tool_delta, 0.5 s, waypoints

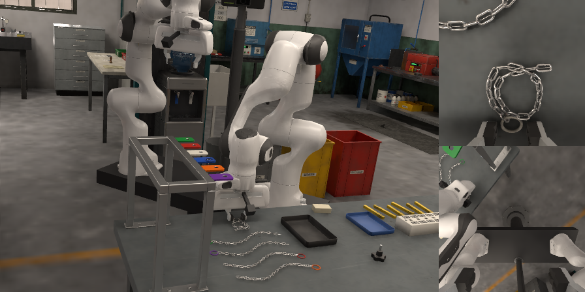R -105 195 1533, 0 100 0, -89 0 46, 80. L 116 651 1377, 0 100 0, -95 0 -32, 32. Camera 667, 3 29 96, 100 -9 0

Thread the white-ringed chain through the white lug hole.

R500500500 L500500503500500500468
